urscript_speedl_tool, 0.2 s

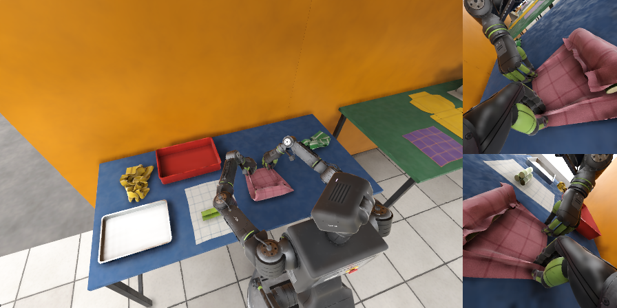R 219 1094 862, -1 100 -1, -98 -1 -19, 5, tips 15 32 125, 21 51 125, 4 54 125, -12 54 122, -28 55 109. L 95 1094 820, 0 100 1, -90 0 -44, 9, tips 15 -31 124, 21 -57 125, 4 -53 125, -12 -55 122, -27 -53 110. Base. Camera 1909, -1 74 67, 100 2 0

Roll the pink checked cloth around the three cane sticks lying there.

speedl(in_tool([0.000, 0.016, -0.003, 0.00, 0.00, 0.00]), a=5) # right
rq_move(255) # right
set_thumb([0.000, 0.010, 0.003]) # right
set_index([0.000, -0.009, -0.001]) # right
set_middle([0.000, -0.015, 0.000]) # right
set_ring([0.000, -0.020, 0.000]) # right
set_little([0.004, -0.015, 0.000]) # right
speedl(in_tool([0.000, -0.018, 0.000, 0.00, 0.00, 0.00]), a=5) # left
rq_move(252) # left
set_thumb([0.000, -0.009, 0.000]) # left
set_index([0.000, 0.014, 0.000]) # left
set_middle([0.000, 0.015, 0.000]) # left
set_ring([0.000, 0.014, 0.000]) # left
set_little([-0.003, 0.008, 0.000]) # left
set_base([0.000, 0.000, 0.00])
